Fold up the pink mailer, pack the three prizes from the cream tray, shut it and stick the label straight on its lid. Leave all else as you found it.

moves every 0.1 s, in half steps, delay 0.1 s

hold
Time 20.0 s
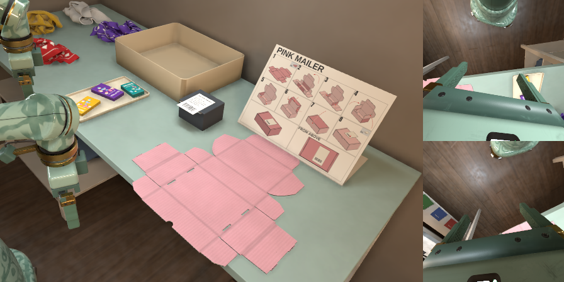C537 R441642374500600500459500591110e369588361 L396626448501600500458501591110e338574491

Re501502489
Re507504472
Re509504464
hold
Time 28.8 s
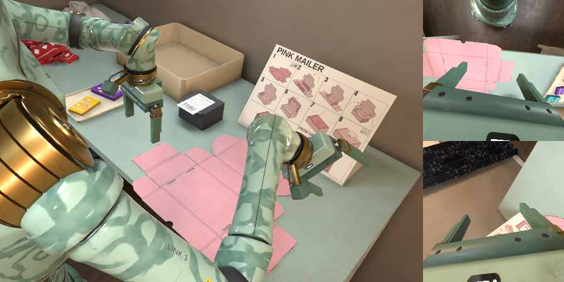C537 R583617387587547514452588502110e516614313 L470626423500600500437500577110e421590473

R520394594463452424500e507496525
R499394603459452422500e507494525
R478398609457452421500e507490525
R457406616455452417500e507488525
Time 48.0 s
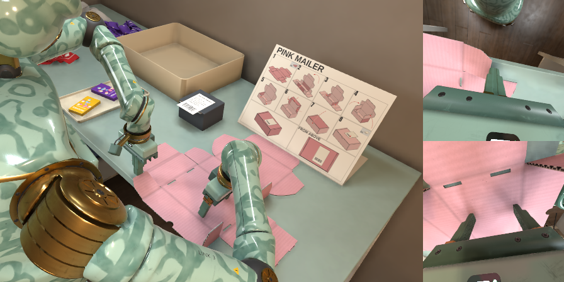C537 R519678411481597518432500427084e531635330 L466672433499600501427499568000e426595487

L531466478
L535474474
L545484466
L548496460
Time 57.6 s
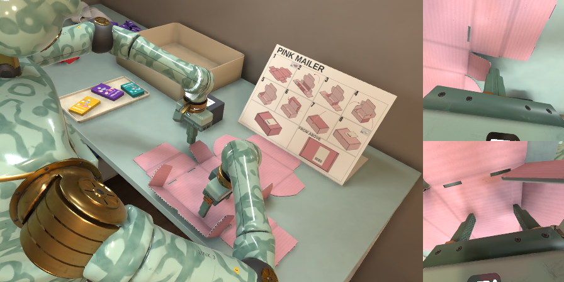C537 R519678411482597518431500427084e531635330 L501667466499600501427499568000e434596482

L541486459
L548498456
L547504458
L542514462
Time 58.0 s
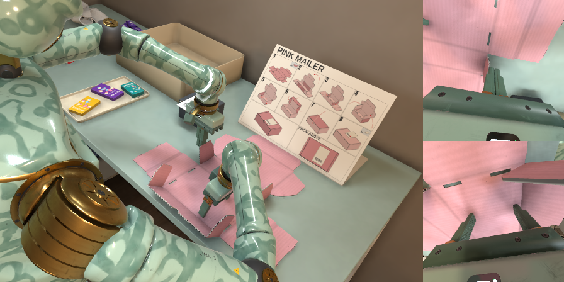C537 R519678411481597518431500427084e531635330 L510665458500600500427500568000e441595477

L539522464
L535530467
L528536475
L521538480
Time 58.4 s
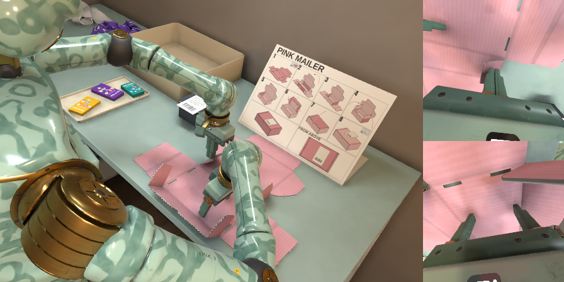C537 R519678411481597518431500427084e531635330 L517669451500600500427500568000e449598469

L514534487
L509526492
L505516498
L503508499
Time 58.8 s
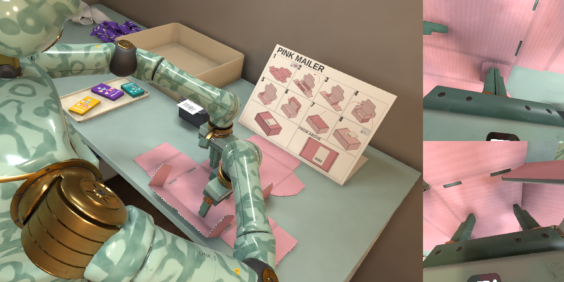C537 R519678411481597518431500427084e531635330 L520676449500600500427500568000e452603465

L503488499498500503500
L503472499494500506500
L504464500491500508500
L505468503490500510540
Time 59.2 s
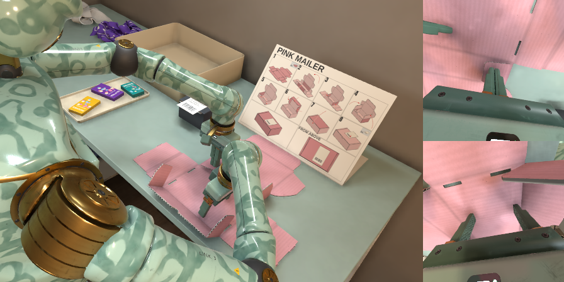C537 R519678411481597518431500427084e531635330 L520672448497600497427500568000e452602464

L507476508490500510540
L503484515490500510539
L489488531489500512500
L478490543489500512490
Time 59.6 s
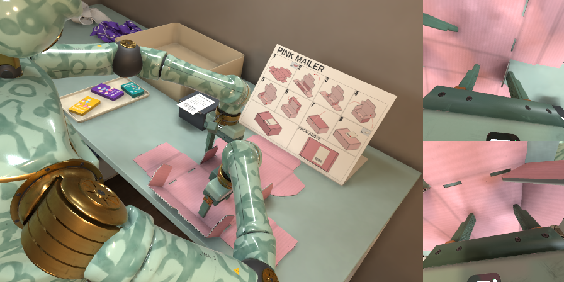C537 R519678411481597518431500427084e531635330 L520667450490599489427500568060e455601461

L478492547490500510500
L484496541491500508500
L491500525
hold
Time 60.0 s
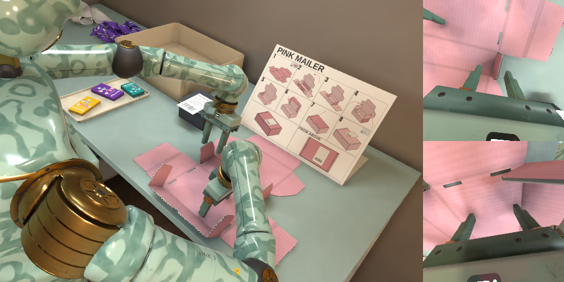C537 R519678411481597518431500427084e531635330 L516666459484597482427500568050e455601461

hold
L501502503500500500460
L501502503500500500460
L502500501500500500471
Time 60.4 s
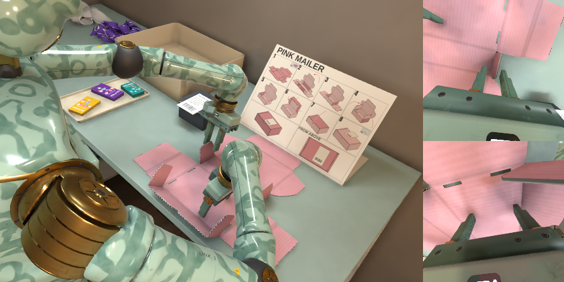C537 R519678411481597518431500427084e531635330 L516666460483597482427500569014e455602461

hold
hold
hold
L497494498512500491500
L492488493523500479506
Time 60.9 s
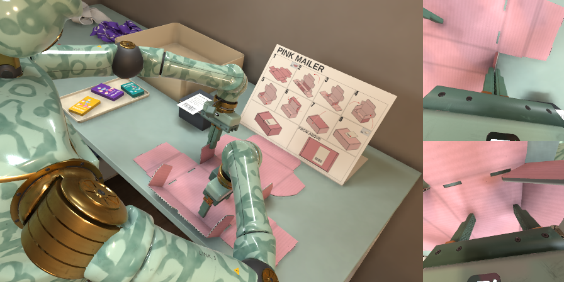C537 R519678411481597518431500427084e531635330 L516666459484597482427500569002e455602461

L487486490529500473500e447460569
L486486488526500474500e459460548
L486486485525500475506
L485486482525500475500
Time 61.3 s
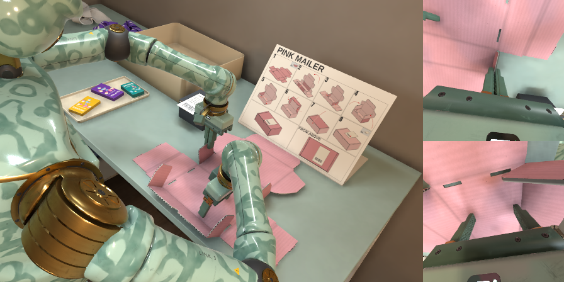C537 R519678411481597518432500427084e531635330 L514664458500600501427499568003e445595473

L485488482525502475500
L486492480525502475500
L486494480525502475500
L486496480524502477500
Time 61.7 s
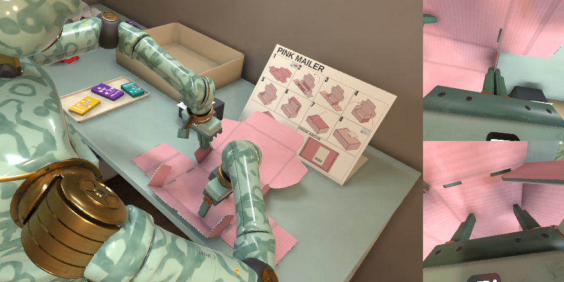C537 R519678411481597518432500426084e531635330 L511662455517597519427499568003e441590477

L486500480521502480500
L485502478517502482500
L482506476510502490500
L481508473
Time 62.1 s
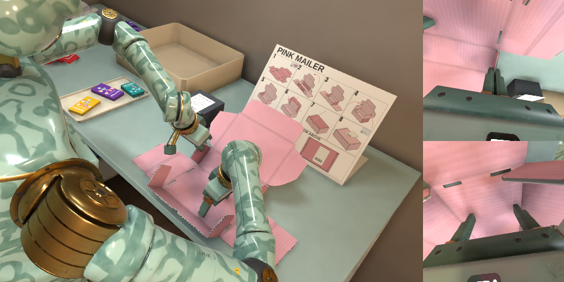C537 R519678411481597518432500426084e531635330 L508661452534587537427500568003e441588477

L479512472
L477516471495502504506
L479520472
L481522473
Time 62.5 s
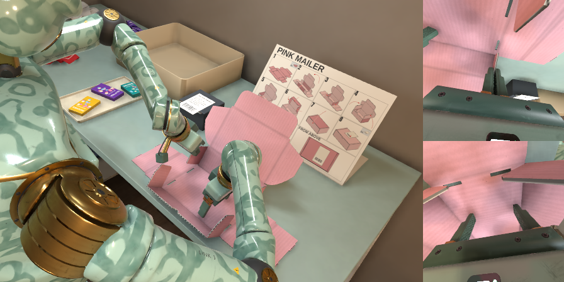C537 R519678411481597518432500426084e531635330 L504663447537584540426500567003e442588476

L482526474
L485528478
L489526482
L492524486
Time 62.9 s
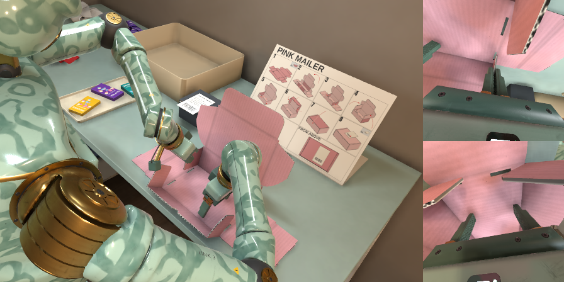C537 R519678411481597518432500426084e531635330 L500666443537584540426500567004e443590475

hold
L498514495
hold
hold
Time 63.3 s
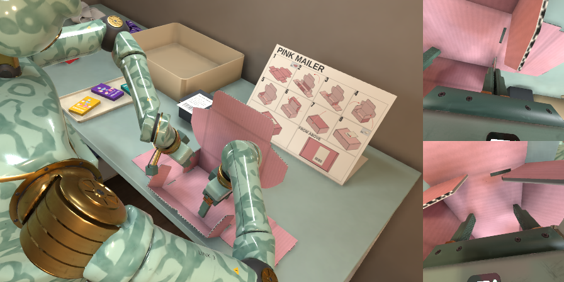C537 R519678411481597518432500426084e531635330 L499668442536584540426500568003e444591474

hold
R501488494496502495500 L503508499498502503490
R502454488492502491500
R505418487490500490500
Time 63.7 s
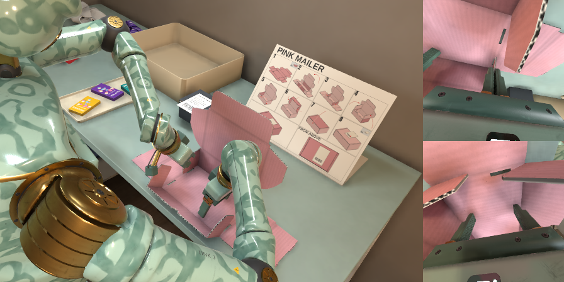C537 R519678411482597516432500426084e531635330 L499668441536584540426500568003e444591474

R506408481488500489500 L498506499
R509416459487500486500
R513434436486500485497
R516466415486500488500e520458449
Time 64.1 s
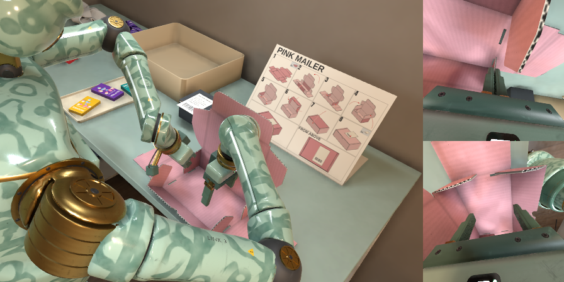C537 R520661406491599509432500427084e538621332 L499668442536584539427500568002e444591474

R515494408488500489500
R513524425491500492500
R509540452493500496500
R512526486
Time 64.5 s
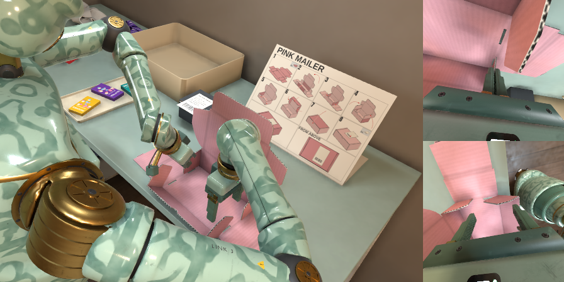C537 R523659390499600502432501427081e541616319 L499668441536584539427500568002e444591474

R519504511
R525492525498500499500
R525494528
R525498525
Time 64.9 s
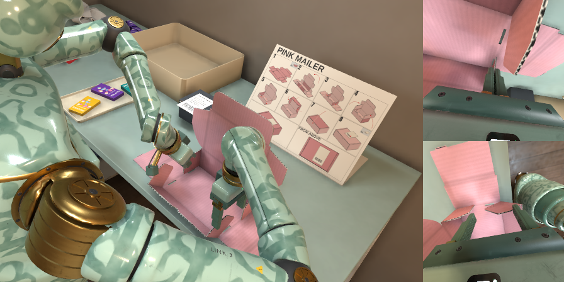C537 R526662389499600500432500427081e540617320 L499668441536585539427500568002e444591474

R525500525
R526504526
R525508525
R517510519
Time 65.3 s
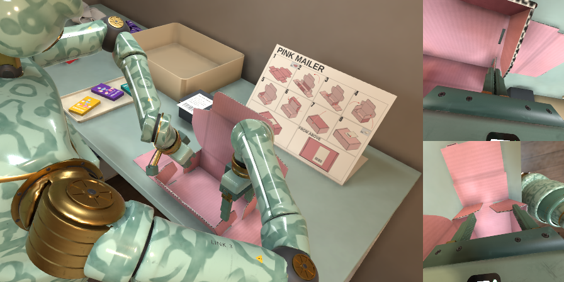C537 R532661395499600499432499426081e541617325 L499668441536584539427500568002e444591474

R508512509501500498493
R503514504
R502518501501500498490e494520499
R500520500
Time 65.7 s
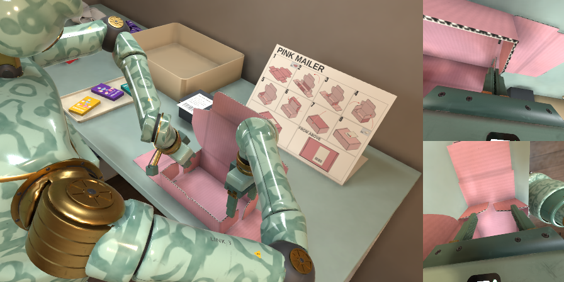C537 R534662398500600499432499426074e540617327 L499668441536584539427500568002e444591474

R498520499501500498497
L498506499499500502500
R497520496 L500504500499500502528
L500500500
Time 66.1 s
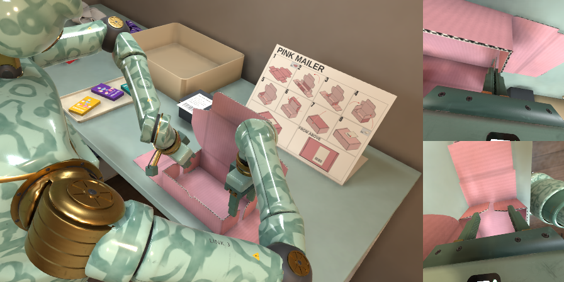C537 R535663398501600500432500426062e540619328 L499669441537584539427500568002e444591474

L498494499497500505500
L496476500490500510500
L489460499480500519500
R497518496499500502500 L485450498476500523500
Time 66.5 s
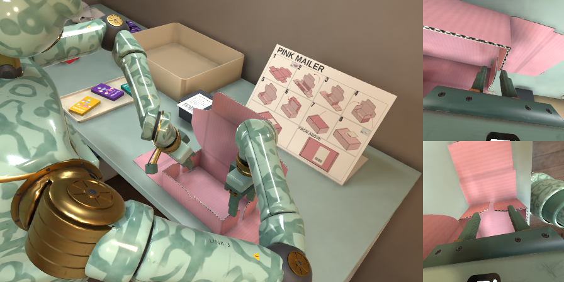C537 R535663398501600500432500426062e540619327 L498667441534586537427500568030e443590475

L478450502475500525500
L460472521475500525500
L440498544475498525489
L426520562476498523500
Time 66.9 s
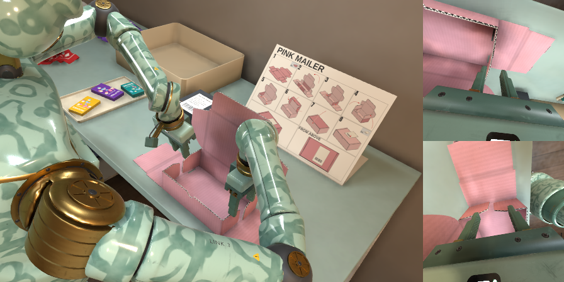C537 R535663398500600500432500426062e540619327 L493657442520596521427500568030e435583481

L423528567479500520487
L423536567483500518500
L425544568487500515494
L434552559491500511500
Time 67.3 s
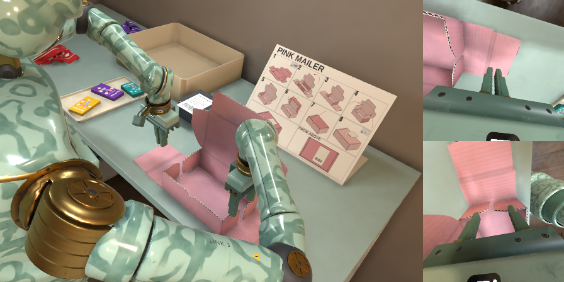C537 R535663398500600500432500426062e540619327 L478663455506600506427500568007e417588491

L448556547493500508500
L468552528
L486544513
L498534503499500502500
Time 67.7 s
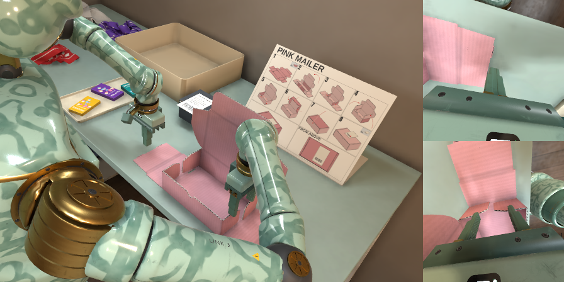C537 R535663398500600500432500426062e540619327 L467674465500600500427500568000e405595494

L502524501
hold
L501504498
hold
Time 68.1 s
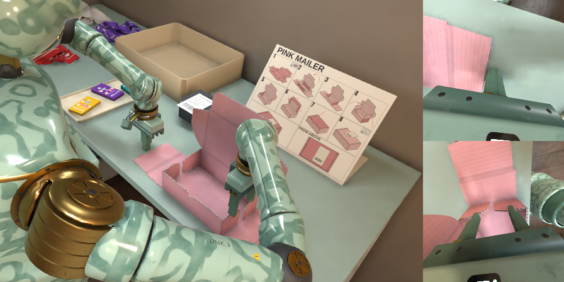C537 R535663398500600500432500426062e540619327 L466678466500600500427500568000e405597494

hold
R497520498 L510502494
L520498488500502500500
L519488490497502496500
L512476495494500494500
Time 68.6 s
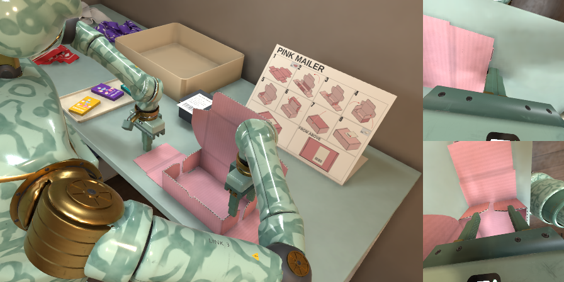C537 R535663398500600500432500426062e540619327 L468678465500600500427500569000e407598493

L511462492487500486500
L513456489481500480500
R497520496 L519456483475500475500
L524460477473500471500
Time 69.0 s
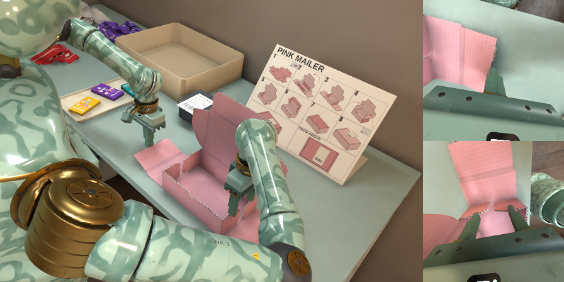C537 R535663399501600500432500426062e540619327 L469672464508599493428511568000e402596495

L532472472471500470500
L537486468471500470500
L539502463471500470500
L539508463472500473500
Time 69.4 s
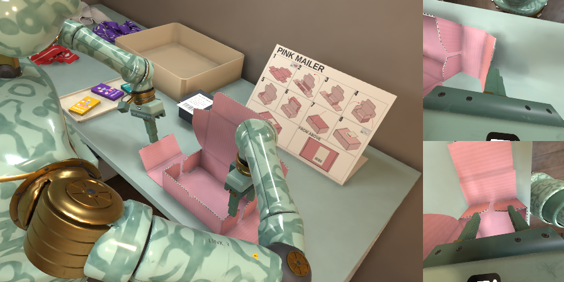C537 R535663399500600500432500426062e540619327 L474666459527592474433538564000e393599495

L536500465477498476500
L537492468483498481500
L535482467490500490500
L532474472495500497540
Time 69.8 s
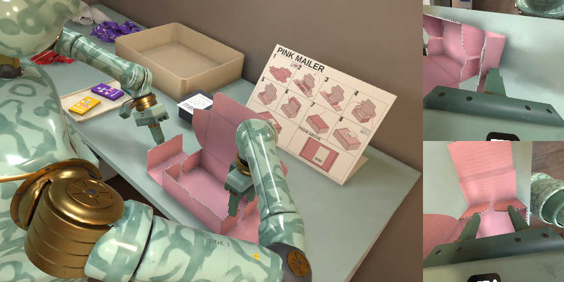C537 R535663399500600500432500426062e540619327 L482666452542581460441558556000e391605494

L520480481500500500540
L509492492500500500540
L504500497500500500527
hold
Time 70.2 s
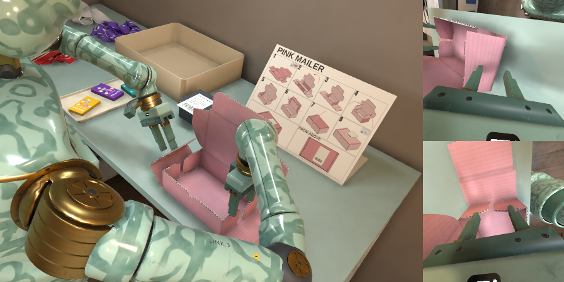C537 R535663399500600500432500426062e540619327 L486662448543580459442560555046e395604494

hold
L504502497
L519504483
L537506468
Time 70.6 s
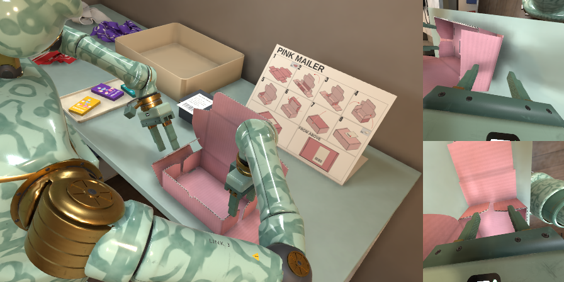C537 R535663399500600500432500426062e540619327 L486662448544580459442560555064e395604494

L547502458503502504500e567496492
L548498456506502506494e573488488
L548494456508500507500
L543494460509500508500
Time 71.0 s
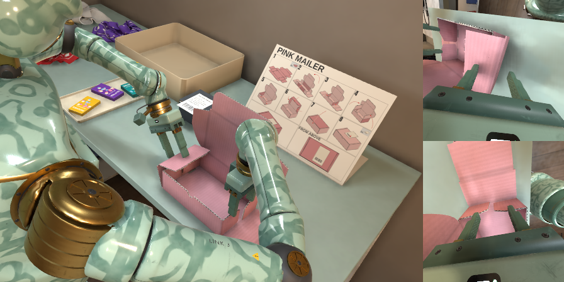C537 R535663399500600500432500426062e540619327 L494662440542581460441558556060e407604493

L532498477518500508500
L517504494531500511497
L510510503538498510500
L509512505539496508500
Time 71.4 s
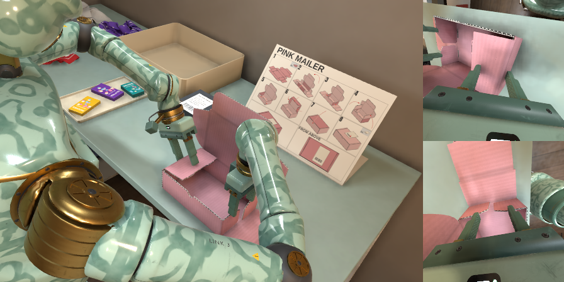C537 R535663399500600500432500426062e540619327 L500661435537588471437546563055e421599489

L508514507538496506500
L507516508538494506494
L504520509538494506500
L506522510537492503495
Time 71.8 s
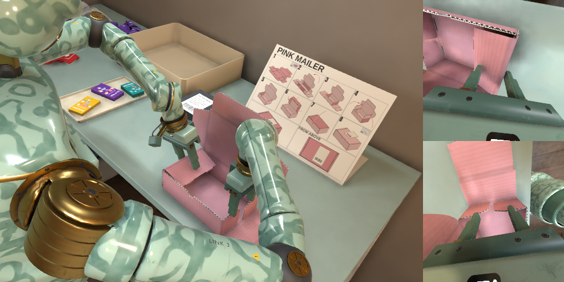C537 R535663399500600500432500426062e540619327 L501664436533594498433525570049e432593484

L504524514536492502500
L503528515534492501494
L498530515526494499500
L497532514520496497496
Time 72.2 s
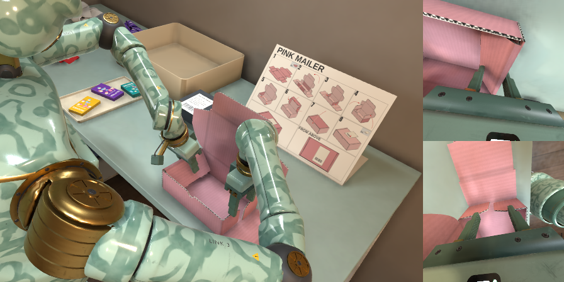C537 R535663398500600500432500426062e540619327 L502669439531592524429505570039e442591476

L492534514
L491530511504498500495
L493518508
L492512509501500503477
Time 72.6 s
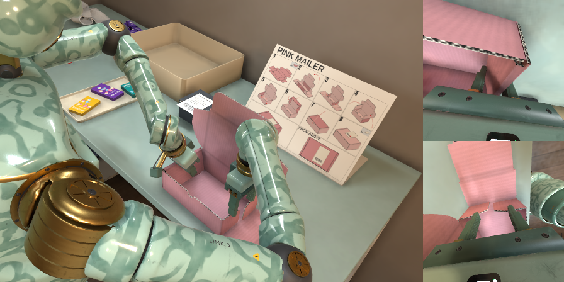C537 R535663398500600500432500426062e540619327 L501674441532589533428501569031e444593474

hold
L496510507
L503508499
L503506499
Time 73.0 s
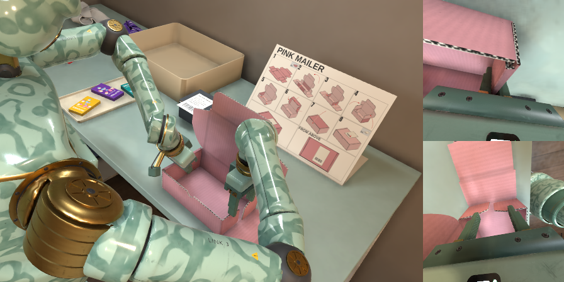C537 R535663398500600500432500426062e540619327 L500674442532589533428500569010e443594475

L503506499499500502497
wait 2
L504508500504500497500
L506512501508500493500e510504490
L506516501510500490500e510510490
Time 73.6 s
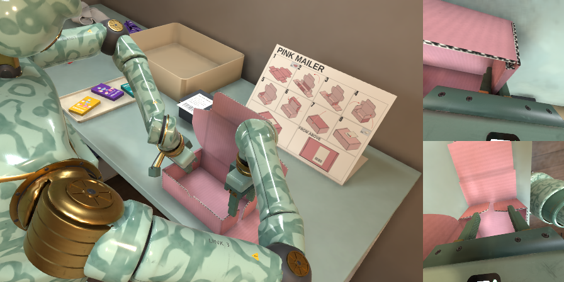C537 R535663398500600500432500426062e540619327 L500674442532588534428500569009e444594475

L506522501510500490505e511516488
L506526501
L504528500
L503526499
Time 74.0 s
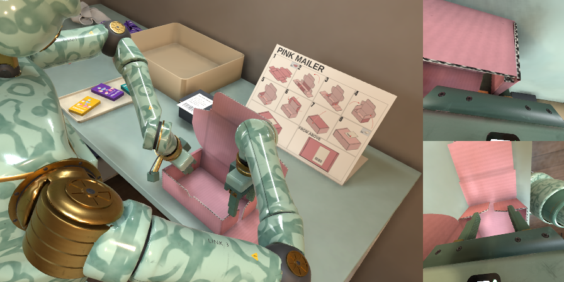C537 R535663398500600500432500426062e539619327 L500675443537584539428500569010e445594473

L503524499
hold
L503522499500500500510
L503522499500500500503
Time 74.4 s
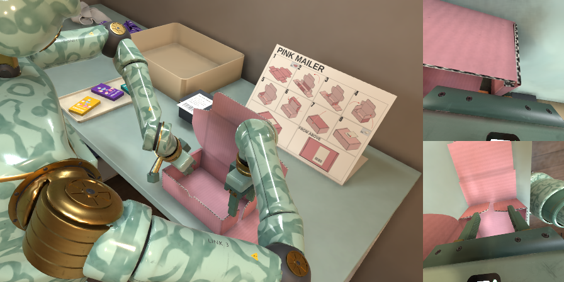C537 R535663398500600500432500426061e539619327 L500675443537584539428500569010e445594473

hold
hold
hold
L503518502
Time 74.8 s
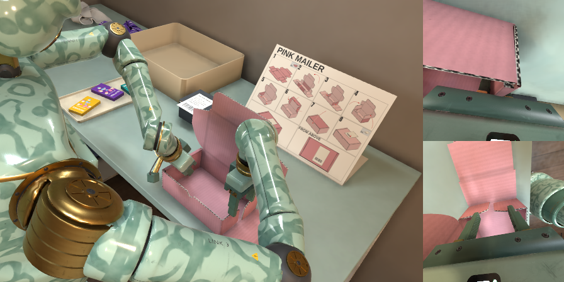C537 R535663398500600500432500426061e540619327 L500676442537585538428500569013e445595473

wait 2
R503496490500514500500 L503516502
R508476482500526500500
R516472477500534500500
R521482475500536500493
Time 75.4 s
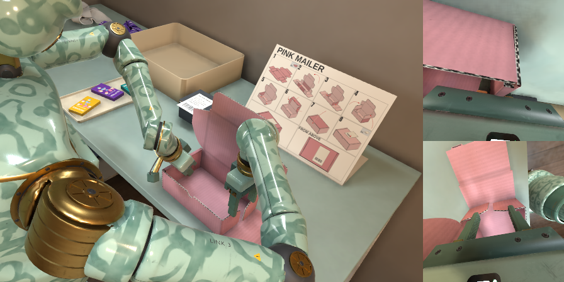C537 R535662397500600500428500431063e540617326 L500676442537585537428501570013e445595474

R525496475499538502500
R527502476499538502495
R527506476500538500500
R526506474500538500494
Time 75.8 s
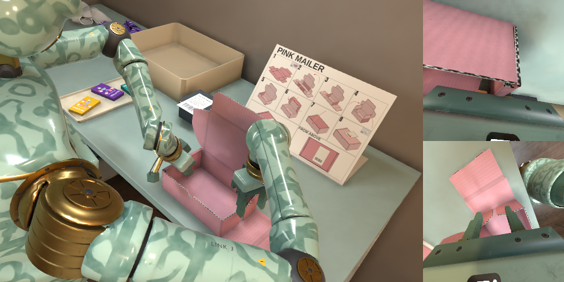C537 R540659392500600500411500455050e542613320 L500676442537585537428501570013e445595474

R525506475500536500500
R525504475500536500494
R525504475500536500500e498500476
R525506475500538500494
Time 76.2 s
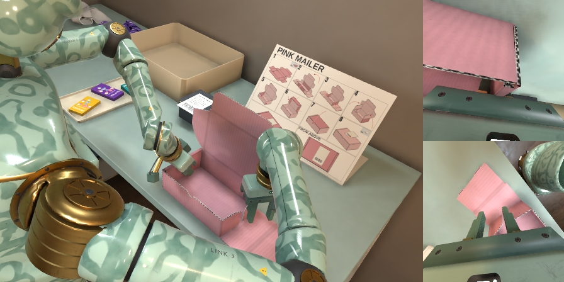C537 R545659386500600500402500480038e542611315 L500676442537585537428501570013e445595474

R525506475500538500500
R527506476500538500494
R528506475500536500500
R527508476499536502494
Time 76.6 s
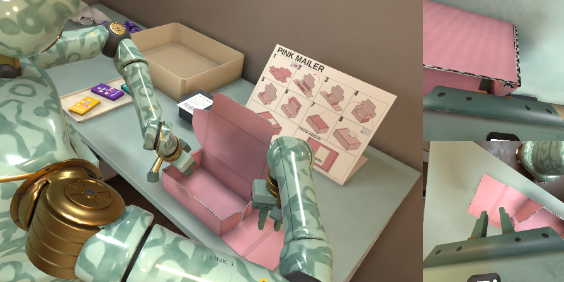C537 R550660381500600500400500508026e541611310 L500676442537585537428501570013e445595474

R526514478499538502500
R527520481500538500495
R527524481500538500500
R529526482500536500495
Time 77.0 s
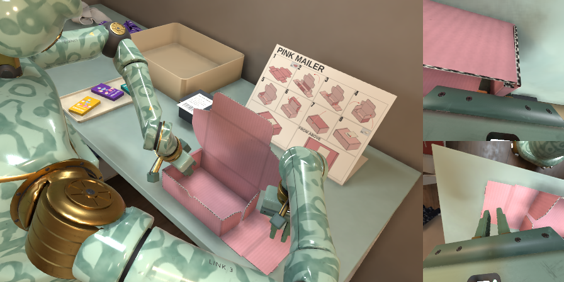C537 R555662377500600500405500531015e540610306 L500676442537585537428501570013e445595474

R528528483500536500500
R526528482498536499497
R523534483498534499500
R522542485500530500495
